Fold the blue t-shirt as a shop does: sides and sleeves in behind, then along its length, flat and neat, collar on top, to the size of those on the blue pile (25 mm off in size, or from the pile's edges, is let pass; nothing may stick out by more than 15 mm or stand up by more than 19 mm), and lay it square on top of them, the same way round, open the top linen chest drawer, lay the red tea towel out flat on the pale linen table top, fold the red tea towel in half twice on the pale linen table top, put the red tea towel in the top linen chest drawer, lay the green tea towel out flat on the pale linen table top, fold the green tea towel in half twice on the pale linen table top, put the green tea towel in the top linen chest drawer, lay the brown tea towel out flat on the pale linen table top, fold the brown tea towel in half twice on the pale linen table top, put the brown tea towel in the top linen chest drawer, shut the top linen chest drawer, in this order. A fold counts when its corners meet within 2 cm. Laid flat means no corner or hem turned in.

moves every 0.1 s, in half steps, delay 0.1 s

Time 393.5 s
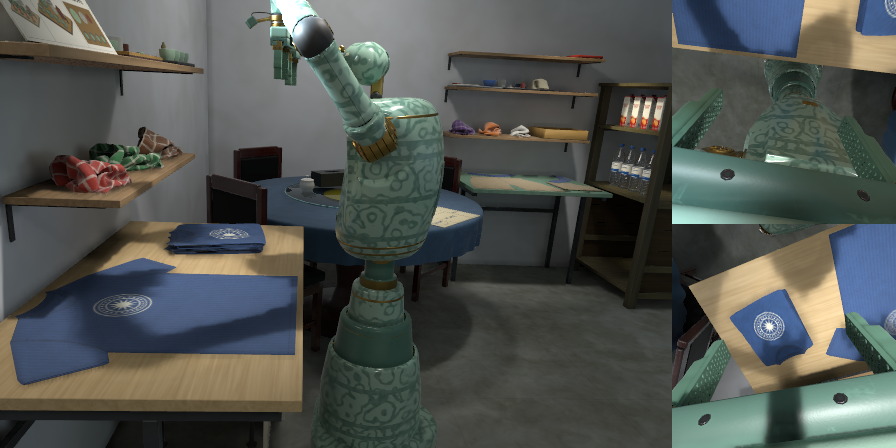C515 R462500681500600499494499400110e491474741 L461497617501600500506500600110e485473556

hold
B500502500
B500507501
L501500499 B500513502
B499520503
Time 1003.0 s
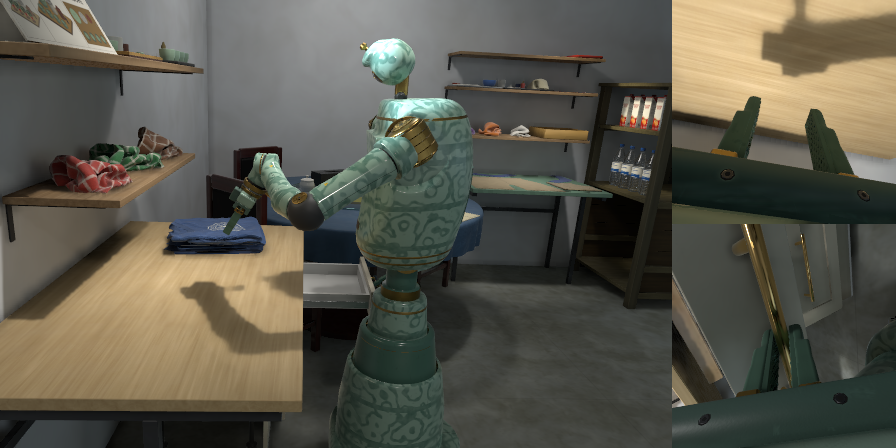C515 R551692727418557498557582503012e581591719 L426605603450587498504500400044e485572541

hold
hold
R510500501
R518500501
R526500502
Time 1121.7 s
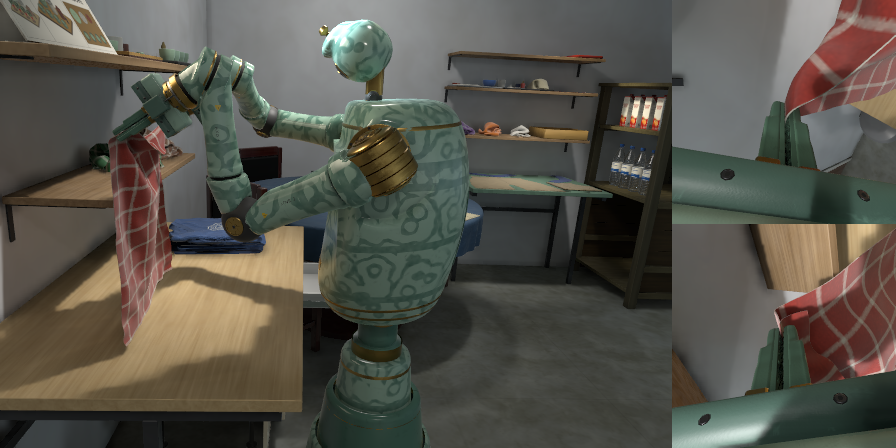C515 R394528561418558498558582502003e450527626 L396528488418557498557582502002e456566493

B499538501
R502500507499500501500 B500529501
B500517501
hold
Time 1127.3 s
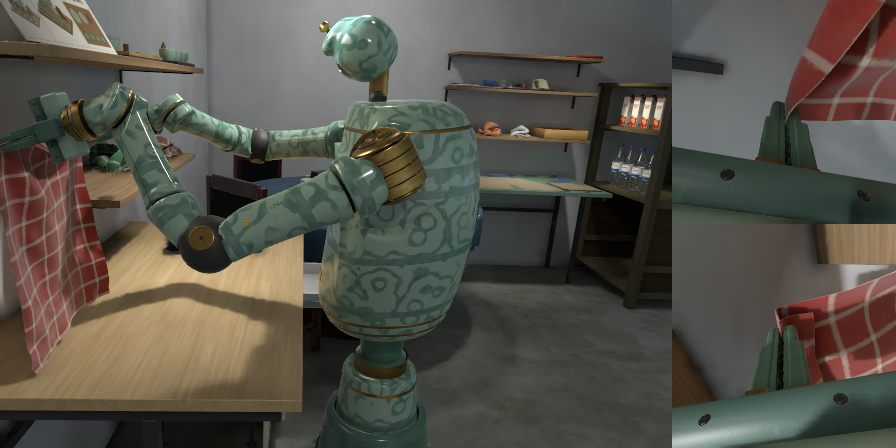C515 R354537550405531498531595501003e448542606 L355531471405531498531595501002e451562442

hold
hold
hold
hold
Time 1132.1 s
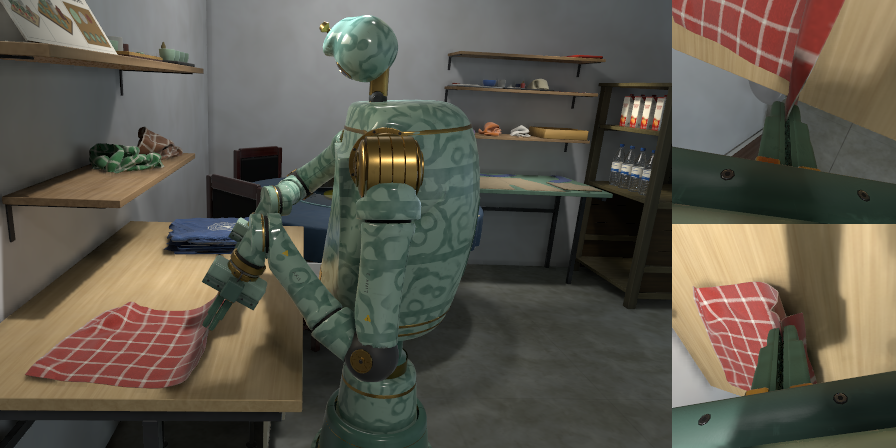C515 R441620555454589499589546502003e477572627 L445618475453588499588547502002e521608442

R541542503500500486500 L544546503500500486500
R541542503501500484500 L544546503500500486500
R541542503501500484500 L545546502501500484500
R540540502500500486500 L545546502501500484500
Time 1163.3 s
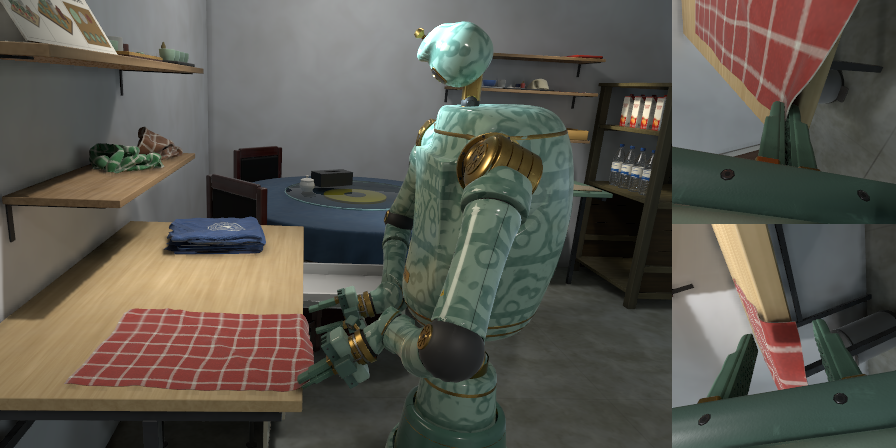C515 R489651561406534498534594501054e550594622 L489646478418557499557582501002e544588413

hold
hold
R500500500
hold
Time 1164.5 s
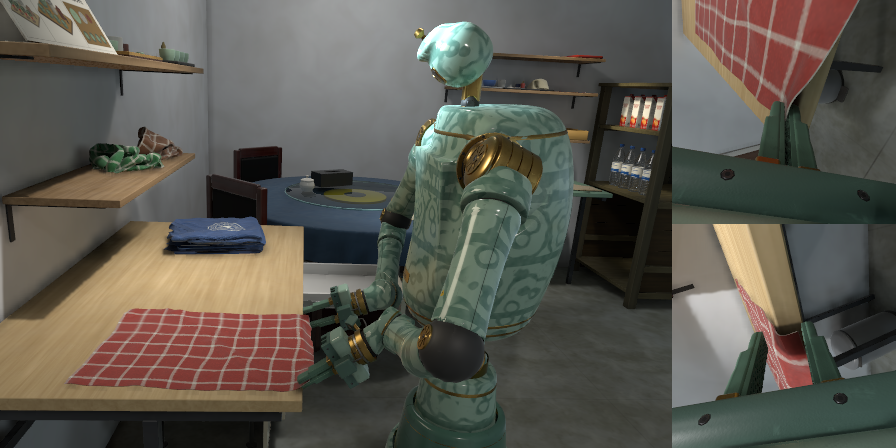C515 R487650560406534498534594501034e550594623 L489646478418557499557582501002e544588413

R503490500
R503490500500500500494
R501492501500500497500
R501496501500500497494
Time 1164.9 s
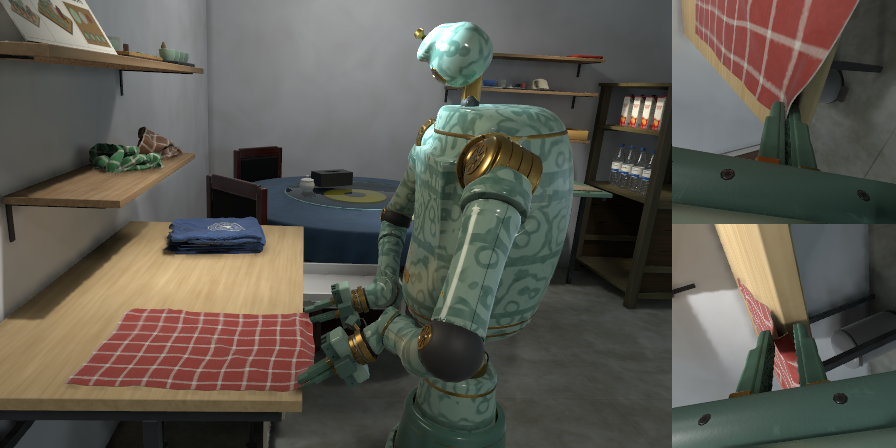C515 R487648561406535498535594501020e550593624 L489646478418557499557582501002e544588413

R503496500500500497500
R503496500500500497495
R503496500500500497500
R501496499500500497495
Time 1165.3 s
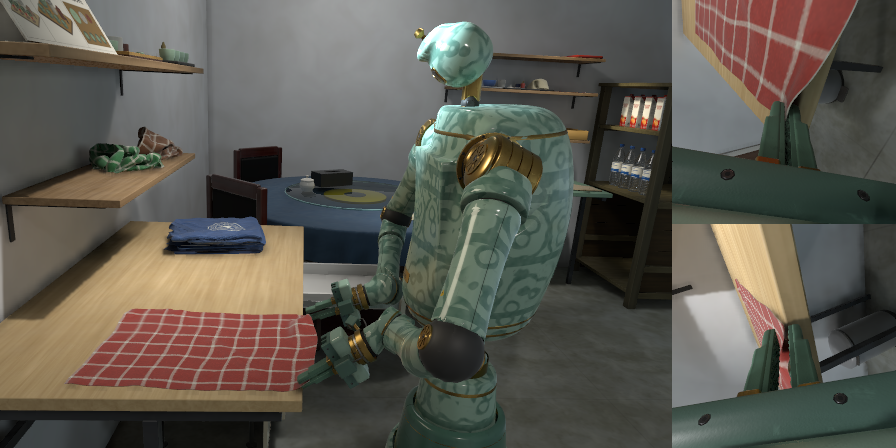C515 R488647561407537498537593501011e550593624 L489646478418557499557582501002e544588413

R501498499500500494495
R500500500501500493495
R500500500501500493500
R499498501500500494500
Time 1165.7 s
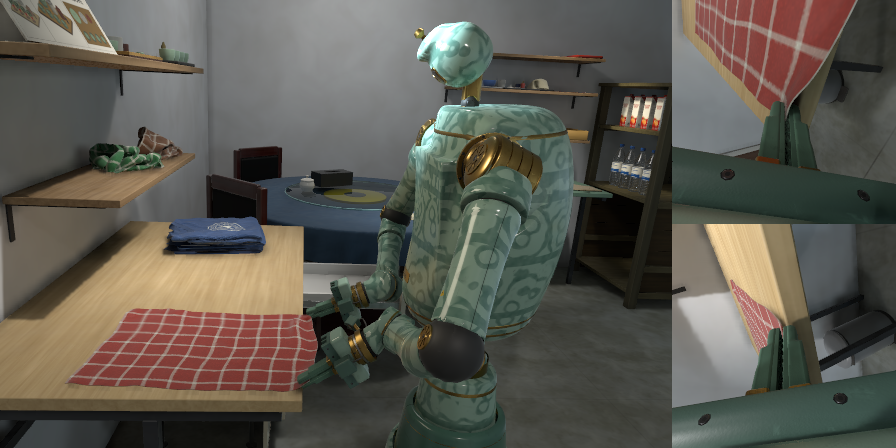C515 R488647560409541498541591501002e550592625 L489646478418557499557582501002e544588413

R499496501500500494500
hold
R499498499500500497500
hold
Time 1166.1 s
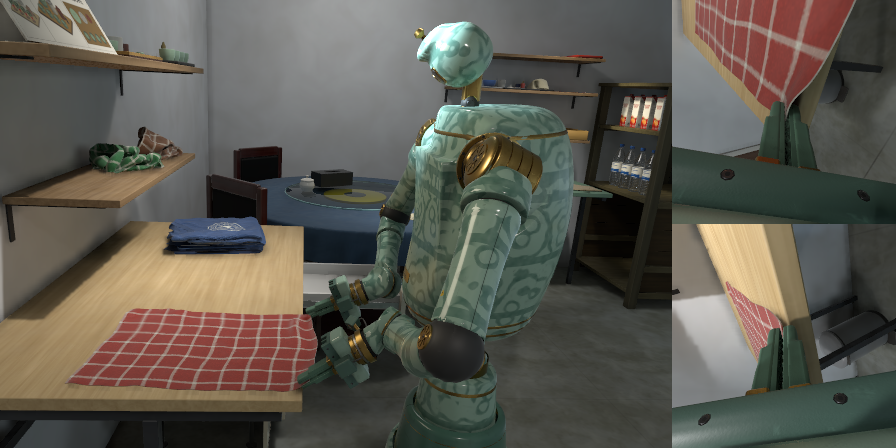C515 R487647561410544498544590501002e549592626 L489646478418557499557582501002e544588413

hold
hold
R492482500500500494500 L493482502500500497500
R483464500500500489500 L483464503500500494500
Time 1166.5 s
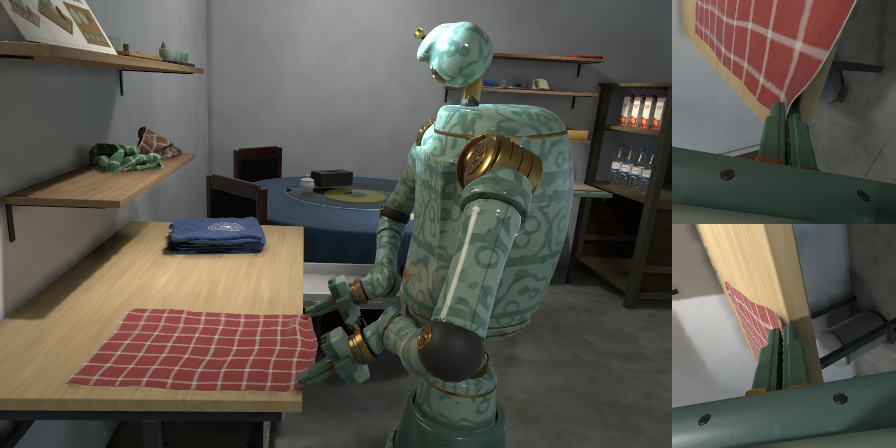C515 R487645560411545498545589501002e549591626 L488645478418558499558582501002e544588412

R477458501500500486500e476478516 L476458502
R476460502500500486500 L476460502501498496500
R475462501501500487500 L475460501500498494500
R475462501501500487500 L473460502500500494500e476484496
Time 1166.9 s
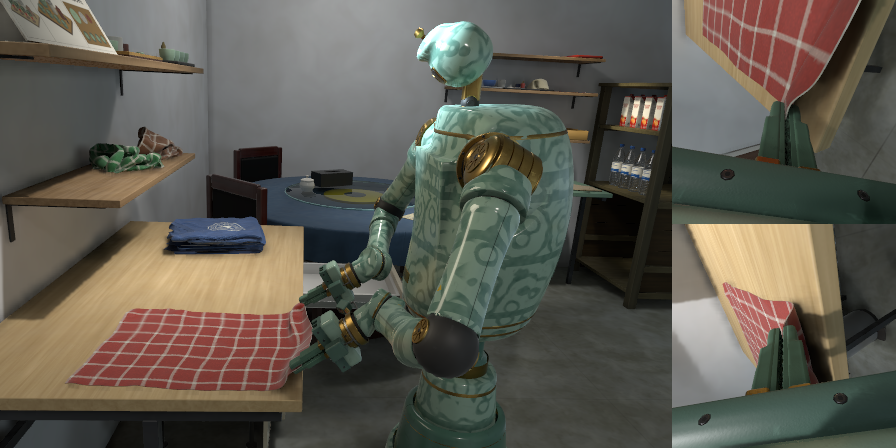C515 R482637561416554498554584501002e544587629 L483636479421561498561579502002e541585411

R472462501501500484500 L470464502500500492500e473482496
R470464499500500483500 L469466501500500489500e473482499
R467464499500498483500 L468466502501500487500e472482501
R466466501501498484500 L466466504501500487500
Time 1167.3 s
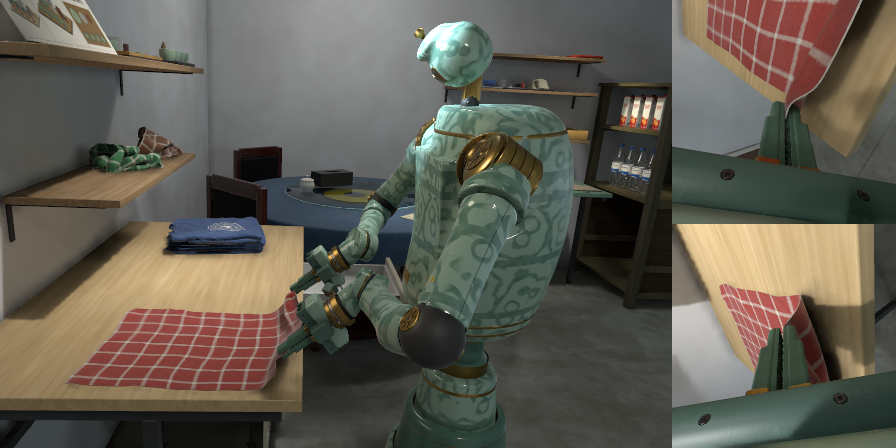C515 R475629561423564498564577501002e538583630 L476629479425566498566575502002e535581411

R465466502501500484500 L462466502500500486500
R465468502501500484500 L460468501500500486500
R460468501501500484500 L459468502501500487500
R459470502501500484500 L458470504501500487500
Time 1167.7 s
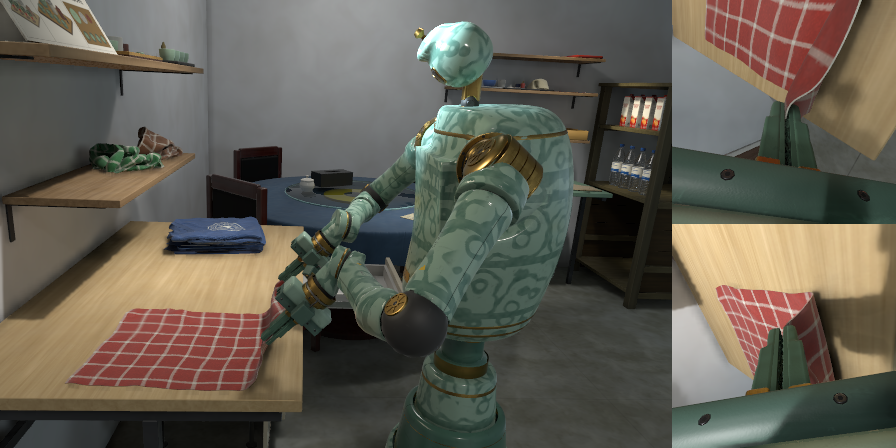C515 R467623561431572499572569502002e531579629 L468622479432573498573568502002e529577412

R458470501500500483500 L453470503501500487500
R459472502498500484500 L455472501501500487500
R475482501 L472482501500500492500
R492492500500500497500
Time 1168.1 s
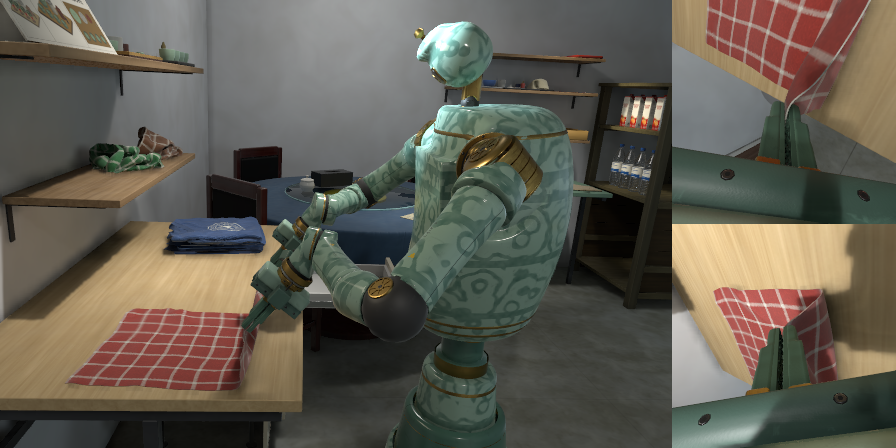C515 R459618561438579498579562502002e525576628 L459617480439579499579561502002e522574414

hold
hold
hold
hold
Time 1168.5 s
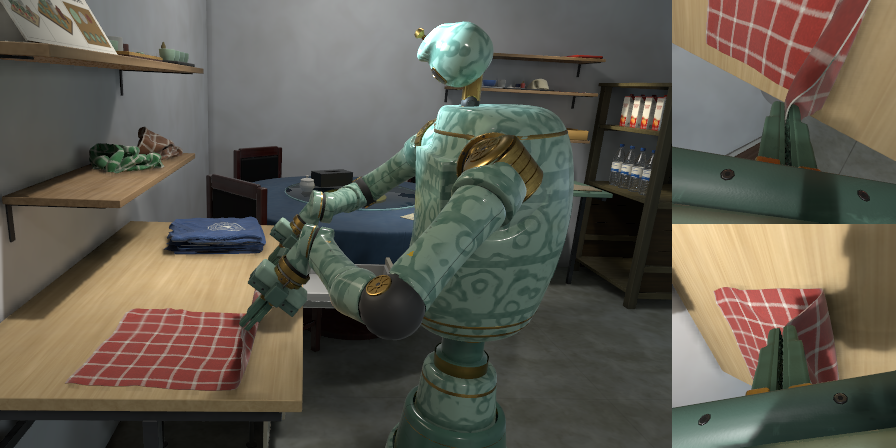C515 R459617561438579498579562502002e524576628 L459617480438579499579562502002e522574415

L500500500
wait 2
L500500500
B501500500
B503500500
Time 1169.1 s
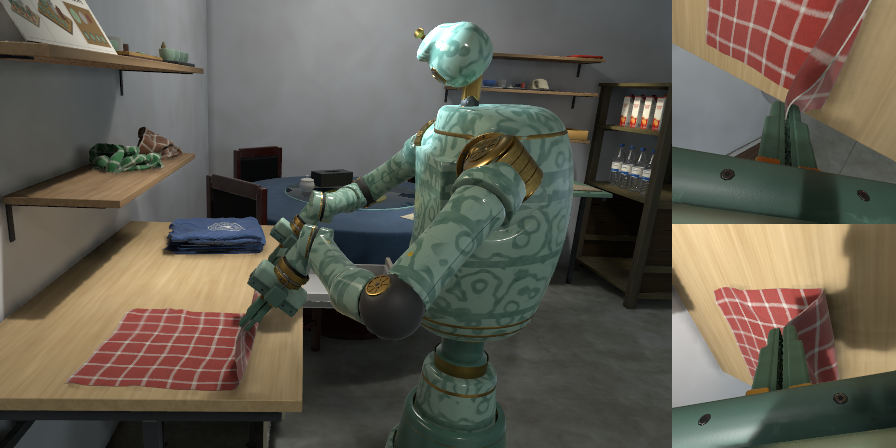C515 R459617561438579498579562502002e524576628 L459617480438579499579562502002e522574415

B507500500
B511500500
B515500500
B518499500
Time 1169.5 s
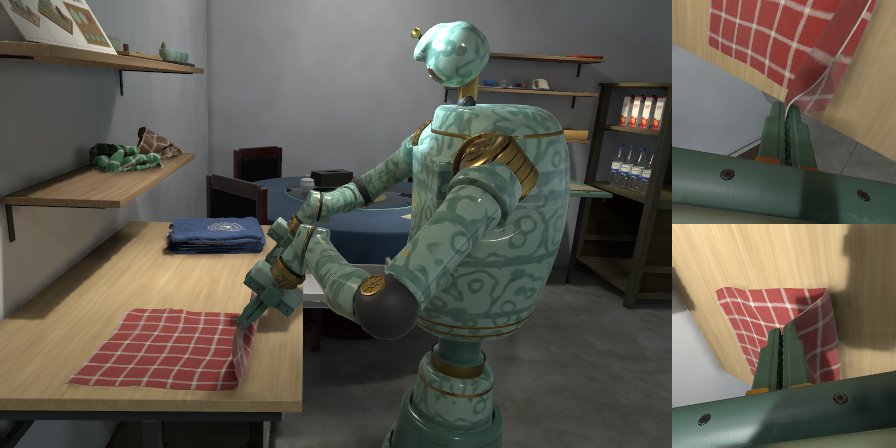C515 R456617561438579498579562502002e520576627 L456617480438579499579562502002e518574415

B521499500
B523500500
B526500500
B528499501
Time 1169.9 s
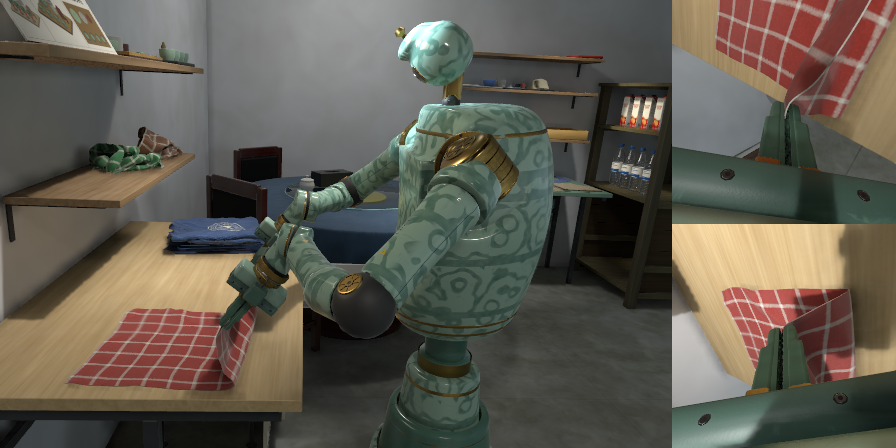C515 R447617561438579498579562502002e510576627 L447617480438579498579562502002e508574415

B529499501
B530500500
B529500500
B530499500
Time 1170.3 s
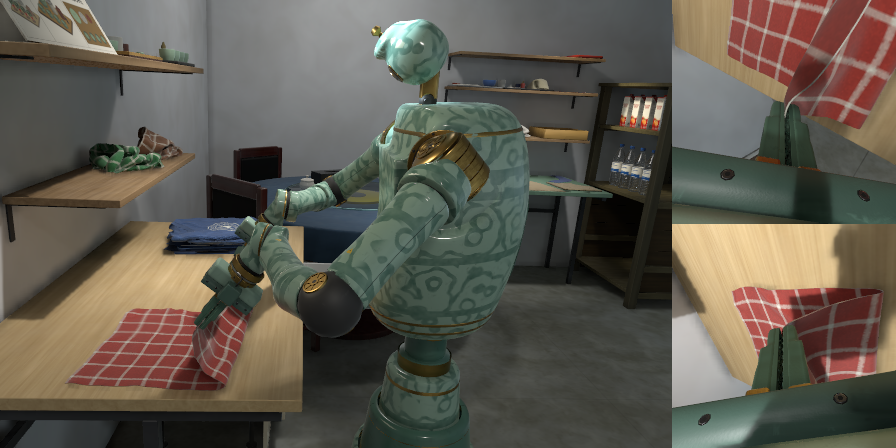C515 R434617561438579498579562502002e498576627 L434617480438579498579562502002e496574414

B530499500
B528500500
B527500500
B524499500
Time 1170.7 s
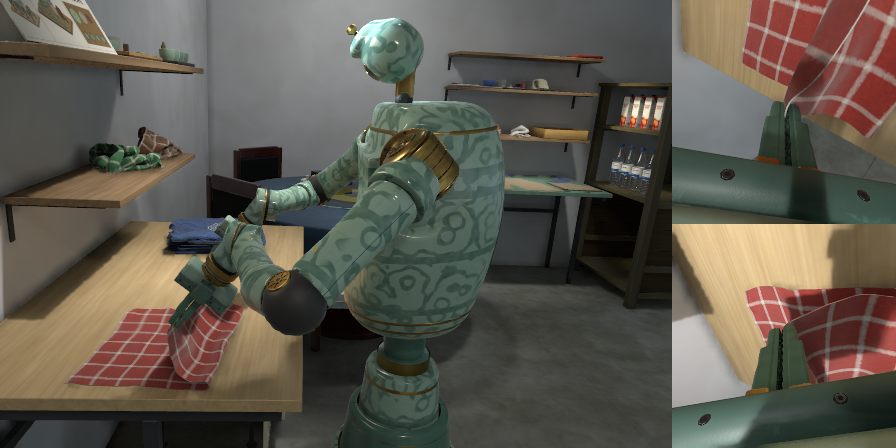C515 R422617561438579498579562502002e486576627 L422618479439579498579561502002e484574414

B522499500
L501498501 B520500500
B517500500
B513500500
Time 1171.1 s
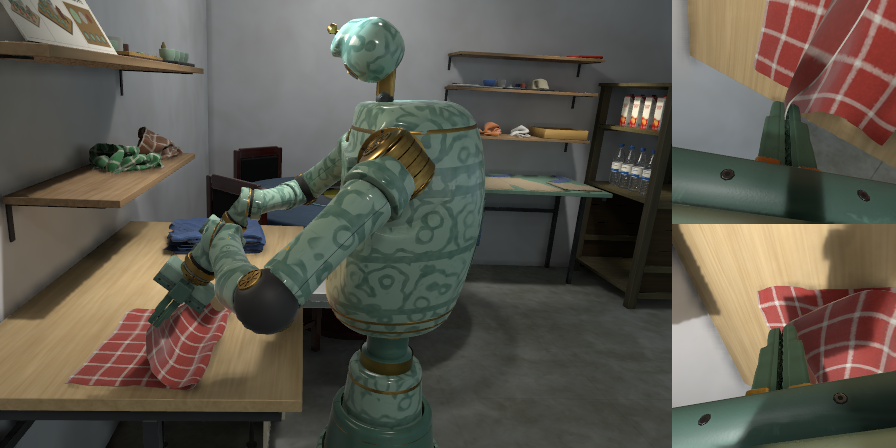C515 R413617561438579498579562502002e477576627 L413617479439579498579562502002e475574414

B509500501
B505500500
hold
hold
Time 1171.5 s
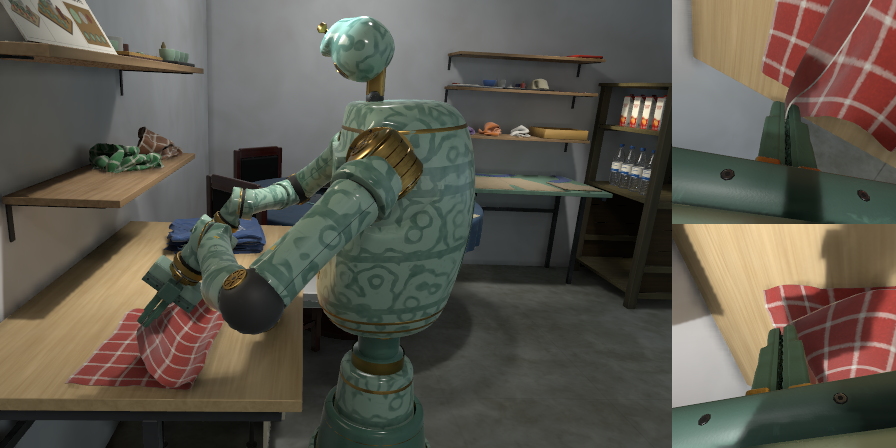C515 R409617561438579498579562502002e475576627 L409618479439579498579562502002e473574414

hold
hold
hold
hold
R482514499500500494500 L480514498500500494500
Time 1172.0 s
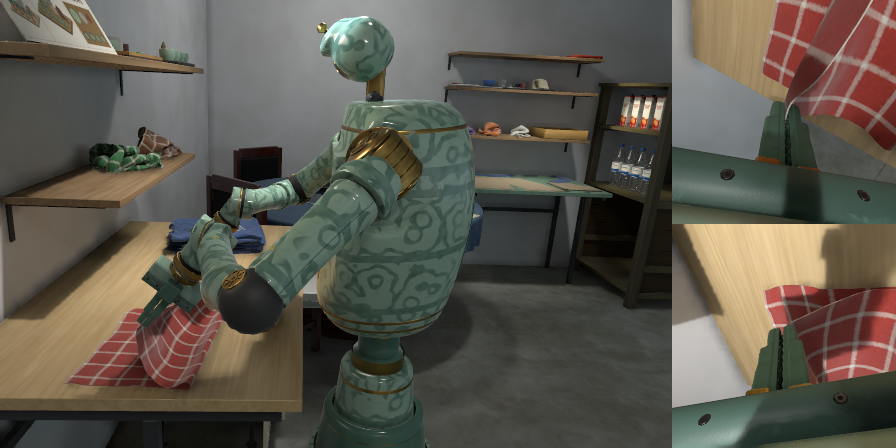C515 R409617561438579498579562502002e475576627 L409617479438579498579562502002e473574414

R463530498500500489500 L459530497500500489500
R456538497500500486500 L448536497501500484500
R459536497500500486500 L452536498502500486500
R462534497501500487500 L455532498501500487500
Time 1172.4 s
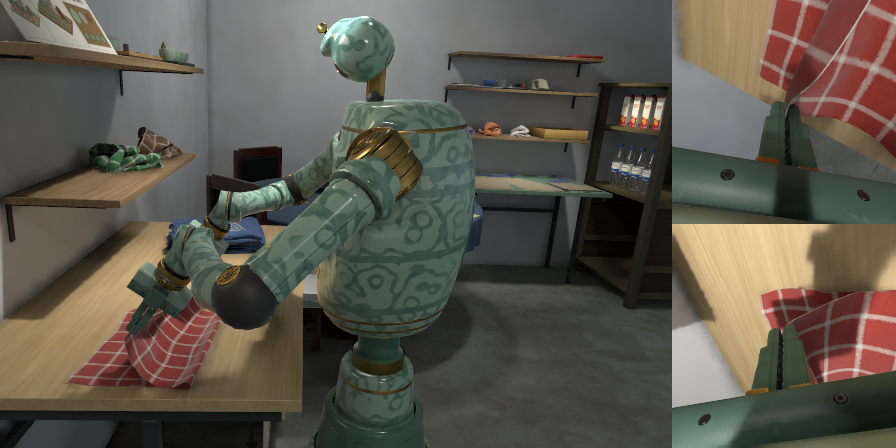C515 R402624560445584498584555501002e470576622 L401624478446584498584555502002e468573419

R463532498501500487500 L459532497501500487500
R466534498500500486500 L460534498502502486500
R466534498500500486500 L460534498502502486500
R466534498500500486500 L462532497500500486500
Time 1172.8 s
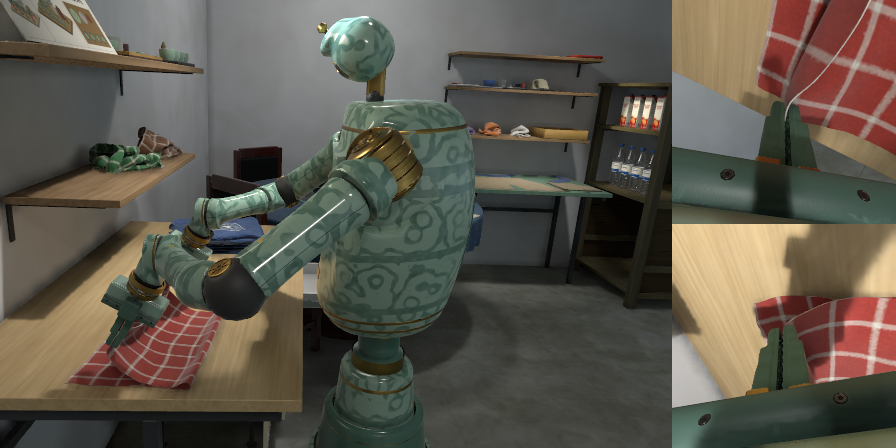C515 R394631560454589499589546502002e465576615 L392631478454589499589546502002e463573426

R467534497501500487500 L465534497500500486500
R469534498501500487500 L465534497500500486500
R472534498500500486500 L467534497501500487500
R474530498500500486500 L473528496501500487500
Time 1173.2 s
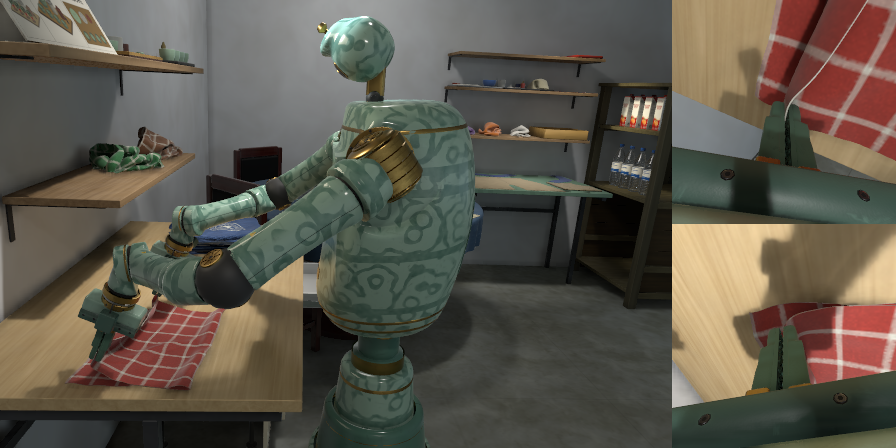C515 R388639559464593499593536502002e460576607 L384639477464593499593536502002e458572435

R480524498501500487500 L477524498500500489500
R484520499501500493500 L484520499498500493500
R489514500 L489514500
R492510500 L492510500500500500500
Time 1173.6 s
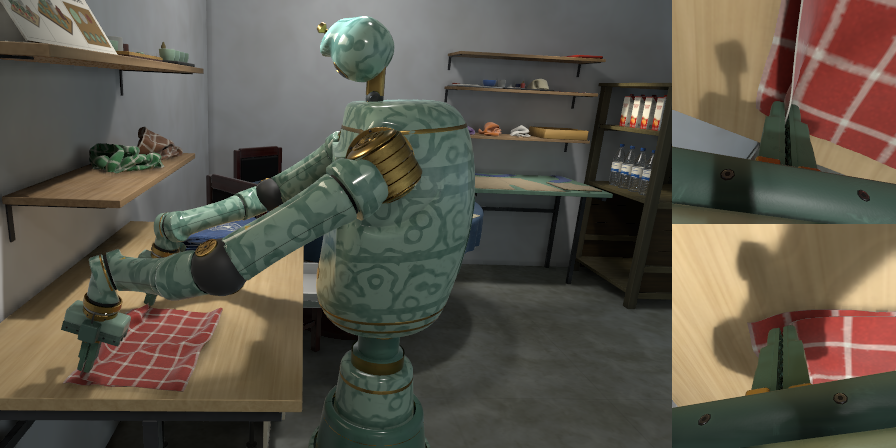C515 R383645559471596499596529502002e457576600 L379645477471596499596529502002e456572443

R494508500 L494506500
R497504500 L497504500
hold
hold
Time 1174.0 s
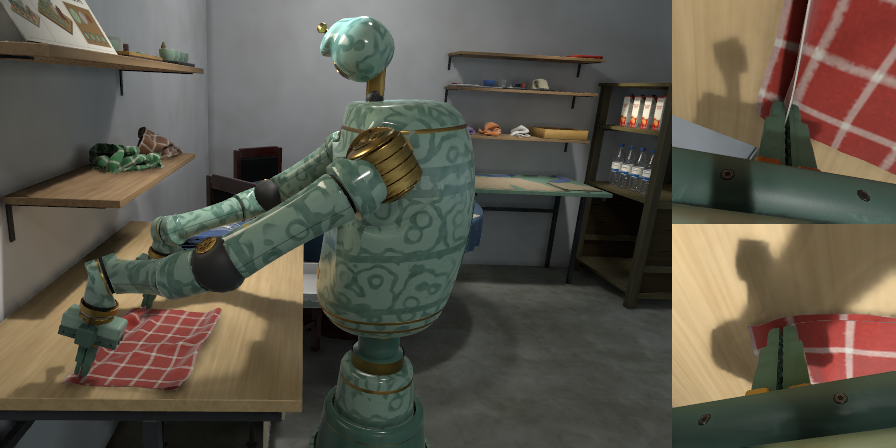C515 R382646559470596499596530502002e457576599 L378646477471596499596529502002e455572445

hold
R497498500500500500510 L496498499500500500510
R492496500500500500518 L492496500500500500518
R487496499 L489494500
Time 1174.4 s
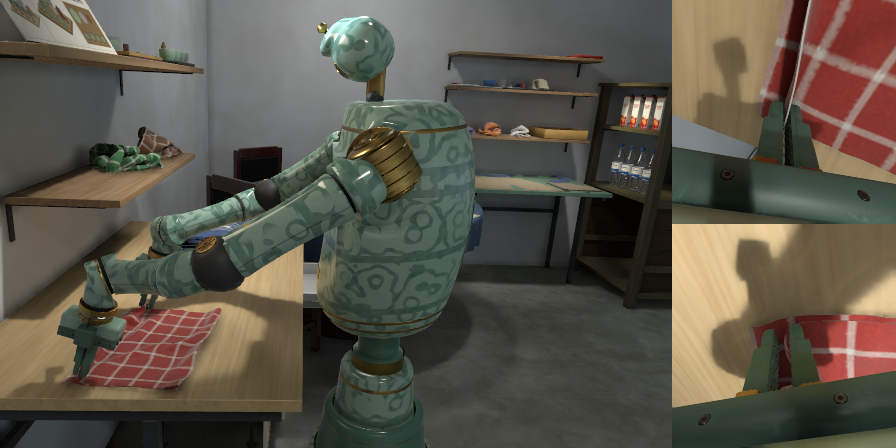C515 R381646559470596499596530502020e456575598 L377646477471596499596529502020e455571446

R490496499500500500510 L490496499500500500510
R490494499 L492496500
R489494500500500500510 L490494502500500500510
R489494500 L489494500
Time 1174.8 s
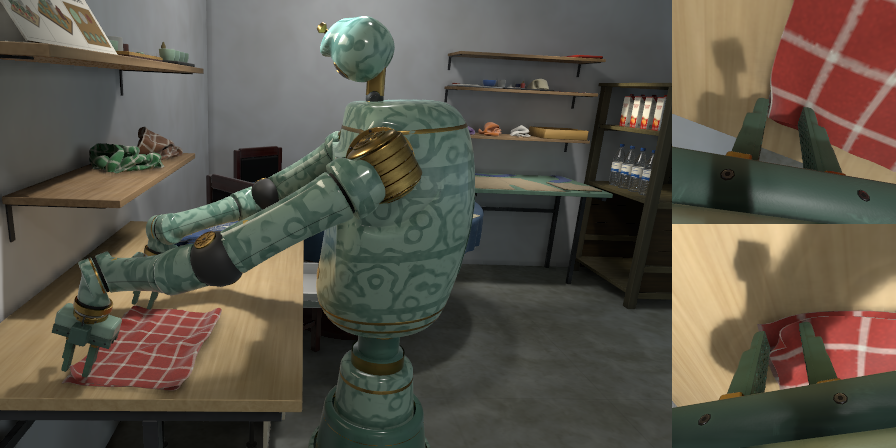C515 R379645559471596499596529502040e455574596 L375645477471596499596529502040e453570449

R490496499 L490496499
hold
R499498501 L500498500
hold
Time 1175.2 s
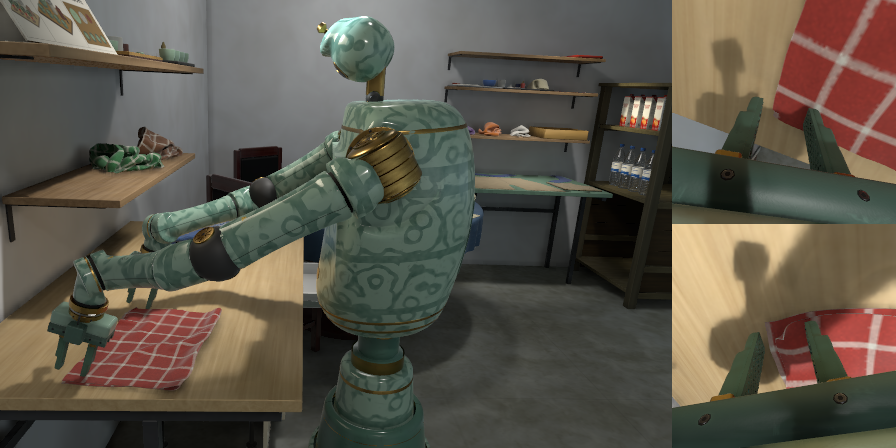C515 R377645559471596499596529502040e454574595 L373645477471596499596529502040e453569451

hold
R497502497 L500490500
R494504494 L499482499
R491502495 L499478499
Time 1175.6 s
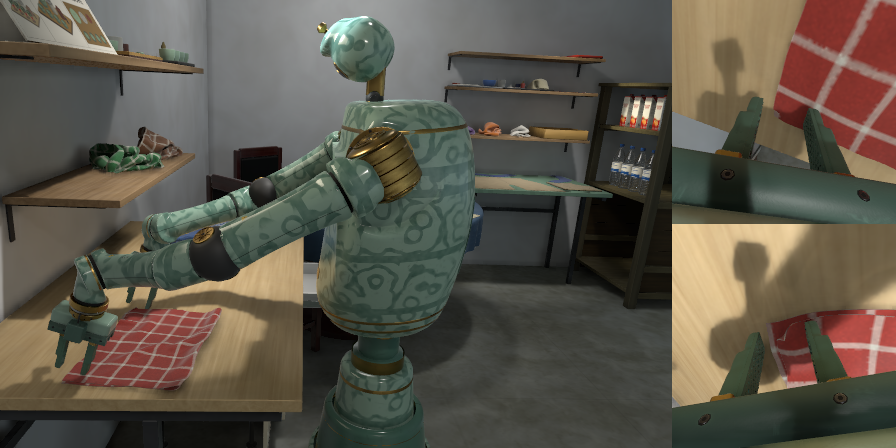C515 R376645559471596499596529502040e454574593 L373643477471596499596529502040e453569450

R489500497 L500480500
R486500503 L501480501
R486500503 L501480501
R486500503 L501480499
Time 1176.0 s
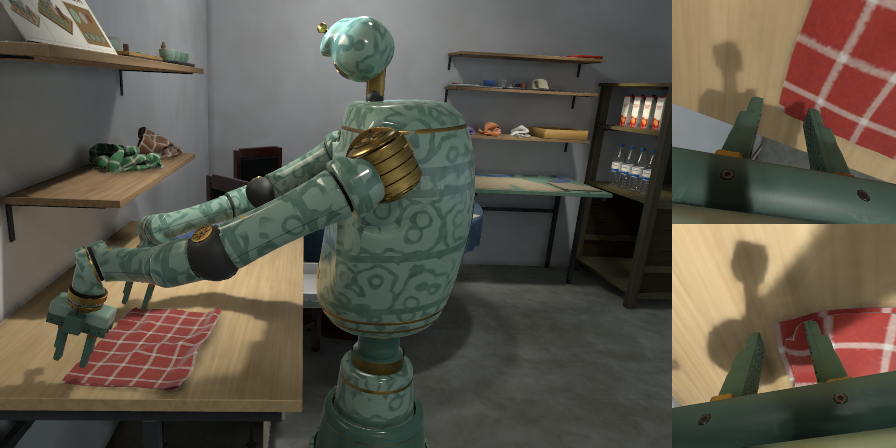C515 R374646559471596499596529502040e452572590 L373639477471596499596529502040e452568447

R486500503 L504482498
R486498503 L508482500
R486498506 L511482500
R487498505 L513484498
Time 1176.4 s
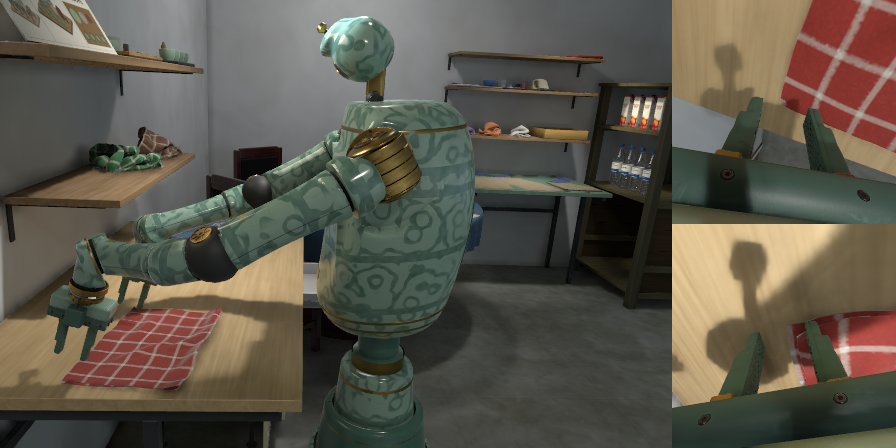C515 R370646560471596499596529502040e451570586 L374635477471596499596529502040e453567444

R487500505 L516484498500500500503
R487498505 L520484497
R490498502 L524484498
R496500502 L528486496e508496469
